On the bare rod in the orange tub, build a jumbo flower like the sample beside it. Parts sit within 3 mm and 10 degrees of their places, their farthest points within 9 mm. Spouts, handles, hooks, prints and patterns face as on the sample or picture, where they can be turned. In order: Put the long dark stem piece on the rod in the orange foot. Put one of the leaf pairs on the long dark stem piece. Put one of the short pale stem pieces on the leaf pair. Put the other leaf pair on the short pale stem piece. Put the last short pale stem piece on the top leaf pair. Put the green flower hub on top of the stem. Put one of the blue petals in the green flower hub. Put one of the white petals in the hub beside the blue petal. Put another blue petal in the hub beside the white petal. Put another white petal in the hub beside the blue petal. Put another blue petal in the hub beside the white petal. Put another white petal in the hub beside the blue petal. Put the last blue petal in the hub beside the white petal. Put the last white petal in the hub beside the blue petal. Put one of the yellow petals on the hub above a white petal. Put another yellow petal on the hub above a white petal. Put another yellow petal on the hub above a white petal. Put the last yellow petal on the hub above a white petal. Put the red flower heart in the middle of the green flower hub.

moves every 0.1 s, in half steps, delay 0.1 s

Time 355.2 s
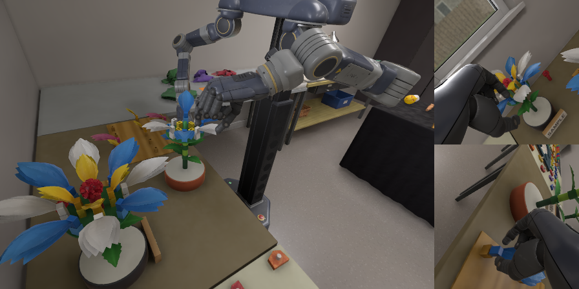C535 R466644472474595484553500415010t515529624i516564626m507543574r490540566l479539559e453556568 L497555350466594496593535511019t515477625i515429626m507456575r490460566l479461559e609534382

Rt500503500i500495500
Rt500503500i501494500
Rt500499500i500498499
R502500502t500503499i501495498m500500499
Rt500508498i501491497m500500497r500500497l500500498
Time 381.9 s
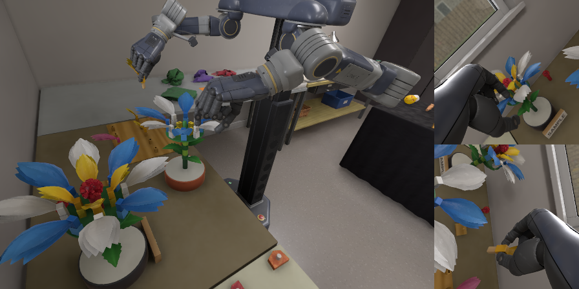C535 R441559430459591509476499403002t515536624i516560625m507545564r490543557l478542552e438530521 L497555350466594496593535511019t515477625i515429626m507456575r490460566l479461559e609534382

R557500485500516502500e518482438
R566508480500518502500e526486427
R574522477500524500500e535498417
R579540476502530500500e547510408
R568562478502532500500e549524419
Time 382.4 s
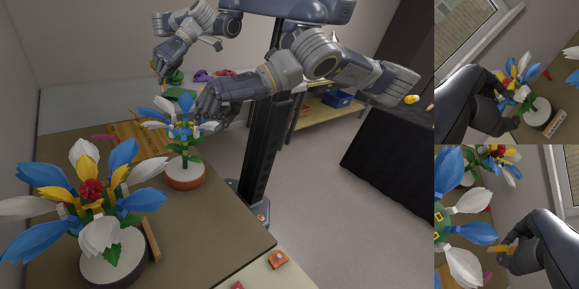C535 R459560424461591517458498409002t515536624i516560625m507545564r490543557l478542552e444527501 L497555350466594496593535511019t515477625i515429626m507456575r490460566l479461559e609534382

R549582483500530502500e544538440
R528582492498526502500e535540461
R510570500500520500500
R501546504500512500500
hold
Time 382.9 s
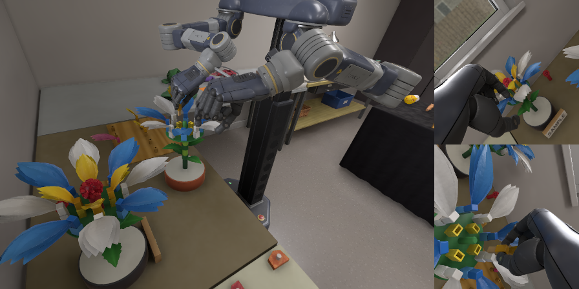C535 R471580419466590527436499424002t515536624i516560625m507545564r490543557l478542552e454536486 L497556350466594496593535511019t515477625i515429626m507456575r490460566l479461559e609534382

hold
R502498502
hold
hold
hold
